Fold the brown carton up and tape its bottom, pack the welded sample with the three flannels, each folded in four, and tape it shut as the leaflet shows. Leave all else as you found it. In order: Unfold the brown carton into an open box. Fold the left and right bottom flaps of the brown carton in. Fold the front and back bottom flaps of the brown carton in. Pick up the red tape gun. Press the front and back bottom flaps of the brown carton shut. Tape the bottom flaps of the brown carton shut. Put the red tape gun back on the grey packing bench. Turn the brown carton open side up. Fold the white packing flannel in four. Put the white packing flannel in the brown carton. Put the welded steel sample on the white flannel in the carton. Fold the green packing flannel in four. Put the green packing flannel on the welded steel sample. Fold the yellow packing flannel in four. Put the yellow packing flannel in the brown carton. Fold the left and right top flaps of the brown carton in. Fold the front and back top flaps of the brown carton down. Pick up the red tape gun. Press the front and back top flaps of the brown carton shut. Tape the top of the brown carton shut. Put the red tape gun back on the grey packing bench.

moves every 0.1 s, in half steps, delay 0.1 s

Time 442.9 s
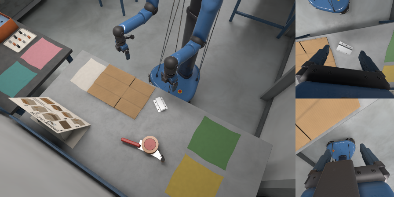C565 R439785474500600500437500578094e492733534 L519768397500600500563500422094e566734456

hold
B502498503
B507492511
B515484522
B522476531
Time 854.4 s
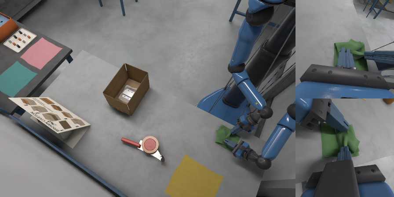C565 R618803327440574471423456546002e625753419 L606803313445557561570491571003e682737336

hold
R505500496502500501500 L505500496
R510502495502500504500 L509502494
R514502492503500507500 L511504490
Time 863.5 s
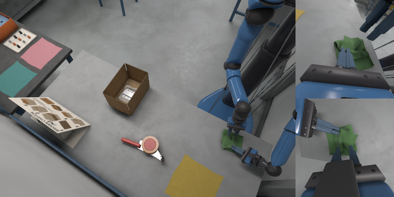C565 R614795322504593463404514525031e620753422 L616805304438552559565492575003e686735329

R470506495503490469500
R471508494505490470500
R473512490505490470503
R471512489503490469500
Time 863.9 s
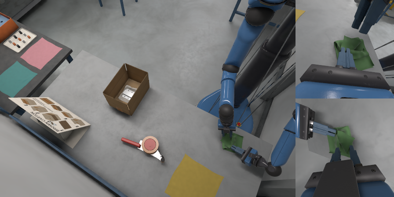C565 R608796321526591467408534519031e616752416 L616805304438552559565492575003e686735329

R471510489502492471500
R475510491502492473500
R478508494503492476500
R483504494502494482500
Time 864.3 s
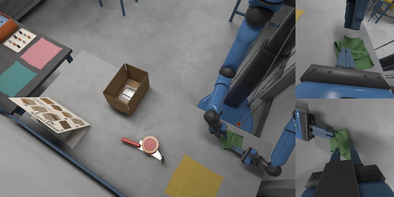C565 R602799318548583471417554514034e609750407 L616805304438552559565491575003e686735329

R490502496502496489503
R497502498 L500498500
hold
R500498500500500500500
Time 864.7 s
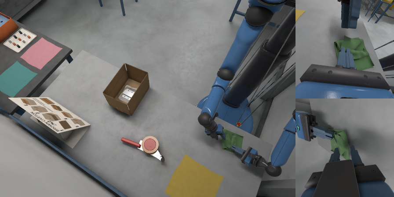C565 R599800317557578474422561512037e604748402 L616805304438552559565491575003e686735329

hold
hold
hold
R503502492502504504493
R505504484503506507481
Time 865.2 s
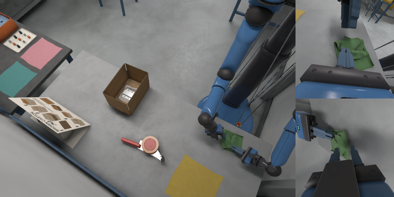C565 R599800317557578474422561512037e604748402 L616805304438552559565491575003e686735329

R507506474506506509500
R508508468510508511479
R509510466509508512500
R511514471507506511500
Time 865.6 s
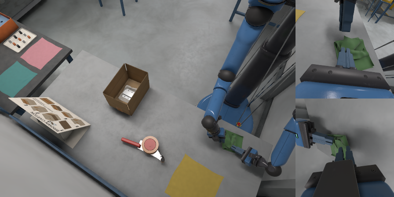C565 R601801312551583475419555519008e605746399 L616805304438552559565492575003e686735329

R513522480505504508500
R512528489
R510526495
R508520495
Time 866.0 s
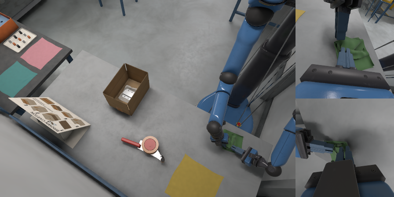C565 R603806307545586477417550524008e606745394 L616805304438552559565491575003e686735329

R504510498
hold
hold
hold
R500500500
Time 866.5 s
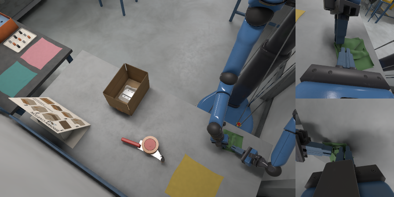C565 R604809306545586477417550523008e606744394 L616805304438552559565491575003e686735329

hold
hold
R502502501
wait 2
R500498500
L503498499
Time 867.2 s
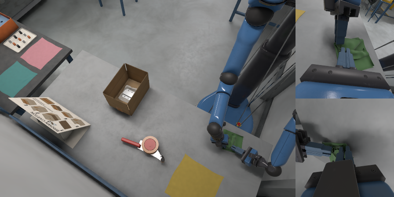C565 R605809306545586477417550523008e606744394 L616805304438552559565491575003e686735329

R501500498 L504496498
L507494497
L509490496
R500500500 L511488493
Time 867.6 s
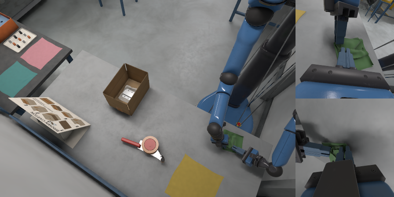C565 R605809306545586477417550523008e606744393 L616805303438552559565491575003e687735330

L513490494
R502500501 L514496492
L515500491
R500502500 L515504491
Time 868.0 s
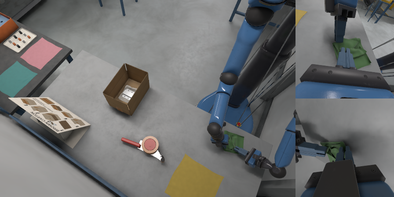C565 R605809306545586477417550523008e606744393 L619803302438552559565491575003e689736330

L514506492
L514506492
L513504494
R503500499 L509504496
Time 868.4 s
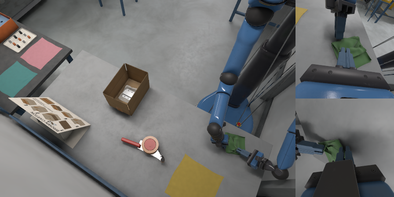C565 R605810306545586477417550523008e606744393 L623804300438552559565491575003e690735328

L507502497
R500500500
hold
R500500500
hold
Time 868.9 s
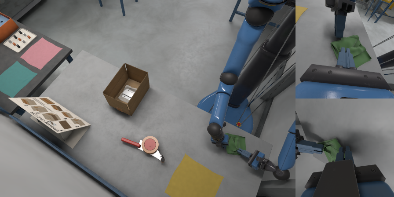C565 R605810306545586477417550523008e606744393 L624805299438552559565491575003e690735327

R500498500
R500496500
R499492497
R498486496
R499480494500500500503
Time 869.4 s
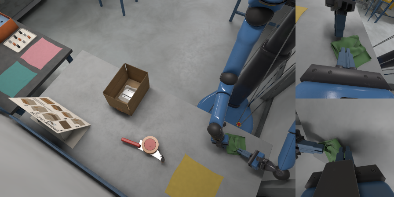C565 R605809306545586477417550523008e606744393 L624805299438552559565491575003e690735327

R505482492501494498503
R515486488502486497503
R520490487503482495503
R524496484503480492492
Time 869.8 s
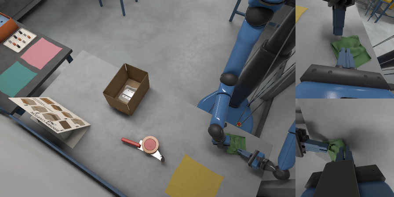C565 R606805304547586480416551520008e605742390 L624804299438552559565492575003e690735327

R523504486501482494500
R521510489502486497500
R516514493501492498500
R508516498
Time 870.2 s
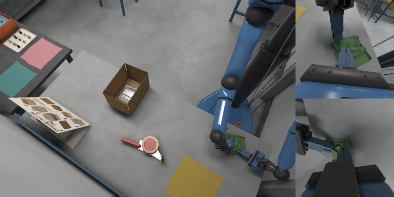C565 R611806300553584488416554509000e604737381 L624805299438552559565491575003e690735327

R504516500
R504512500
R503504499
hold
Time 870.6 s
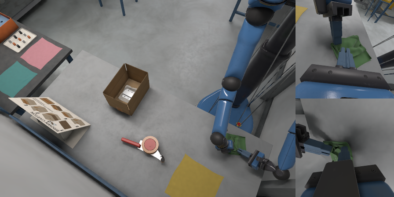C565 R612809300553584489417554508000e604736379 L624805299438552559565491575003e690735327

R500500500
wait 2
R500500500
R503502499
R503502499
hold
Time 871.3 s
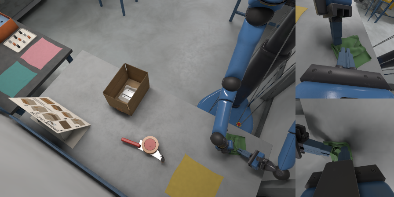C565 R613810300553584489417554508000e604736379 L624805299438552559565491575003e690735327

R500500500
R502502501
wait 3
R501502498
hold
R502502501
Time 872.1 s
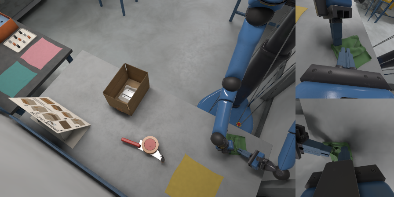C565 R613810300553584488416554508000e604735379 L624805299438552559565492575003e690735327

hold
hold
L503500499500496500500
L506502499500492500500
L510502499500488500500
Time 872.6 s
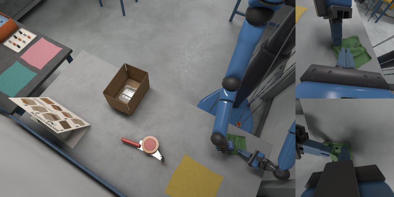C565 R613810300553584488417554508000e604735379 L624805299438552558564491576003e691736328

R502504501 L512502500500486500500
L512502500500486500500
L511502497500486500500
L511502497500484500500
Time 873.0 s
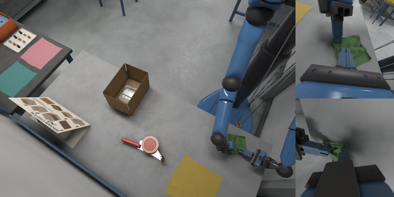C565 R613810300553584488417554508000e604735379 L626805299433552553558491581003e695741335

L511502497502484501500
L510502499502488501500
L508500498500490500500
hold
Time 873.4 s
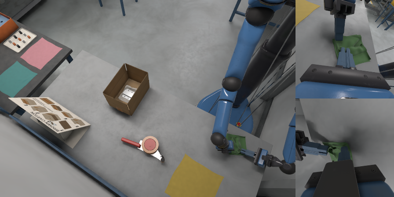C565 R613810300553584488417554508000e604735379 L629805298427552545548491587003e699745341

hold
hold
hold
L503500499
L506502499
